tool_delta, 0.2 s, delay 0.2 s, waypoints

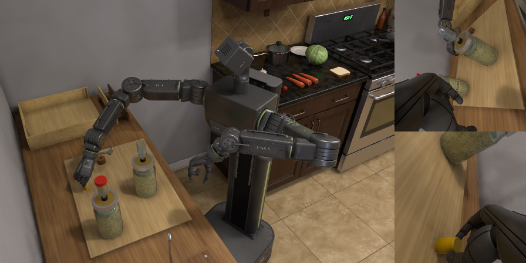R -473 1054 1046, -38 93 -1, 2 0 -100, 10, tips 13 23 104, 13 54 105, 5 37 61, -8 34 55, -18 33 49. L 7 860 875, -12 95 -30, 93 0 -36, 24, tips 13 -14 104, 13 -65 106, 6 -36 62, -8 -34 55, -18 -33 50. Camera 2004, 0 60 80, 100 -1 0

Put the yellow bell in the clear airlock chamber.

R493500480500500500490t501508498i501493498m500500497r500500498l501500499 L500500500500500500499t500500500i500500500m500500500r500500499l500500500
